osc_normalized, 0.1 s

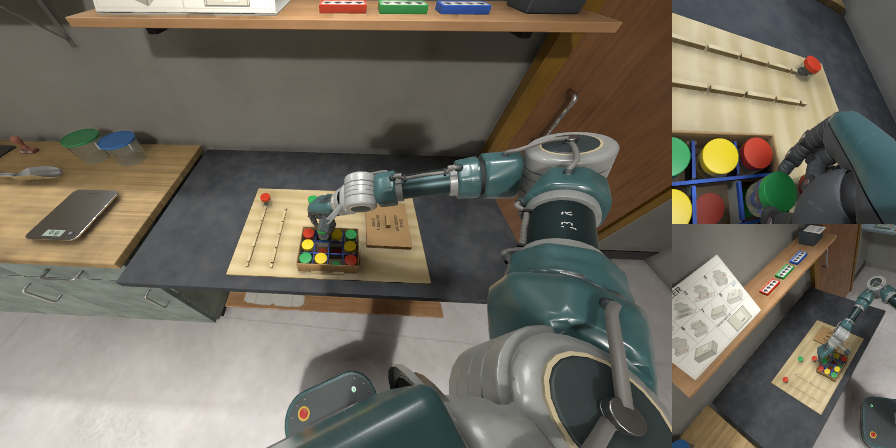R 508 -136 82, 0 0 -100, 86 52 0, 17, tips 14 26 124, 15 71 125, 6 44 68, -10 41 60, -21 40 55. Base. Head -21 52. Camera 123 -31 611, 57 -22 -79, -36 -93 0

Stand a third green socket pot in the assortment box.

[-0.005, 0.001, -0.045, 0.000, 0.000, 0.000, 0.97, 0.000, 0.000, 0.000, 0.000, 0.000, 0.000, 0.000, 0.000, 0.000, 0.000, 0.000, 0.000, 0.000, 0.000, 0.000, 0.000, 0.000, 0.000, 0.000, 0.000]
